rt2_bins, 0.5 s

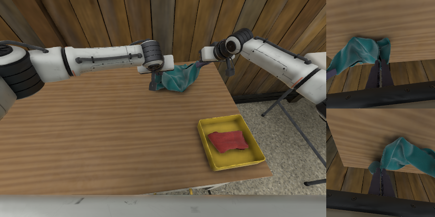R 720 -179 916, 59 23 -78, -22 97 11, 5. L 658 18 919, 63 -6 -77, -4 99 -11, 6. Base. Head 0 55. Camera 143 0 1352, 58 0 -81, 0 -100 0

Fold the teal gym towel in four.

0 110 145 179 135 117 133 248 120 154 179 124 117 122 247 128 128 128 128 128
